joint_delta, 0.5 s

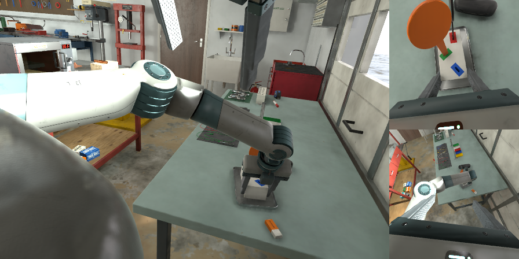R joints 143 25 -82 134 -75 84 -53, 398 -31 1281, 65 13 -75, -13 -95 -28, 119. L joints 91 -9 -118 57 79 -67 -84, 768 -82 831, 40 17 -90, 38 -93 0, 70. Torso joints 680. Camera 73 -171 1322, 83 39 -40, 45 -89 7

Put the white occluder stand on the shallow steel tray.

R499500500500499500499500 L493498498495493504502488
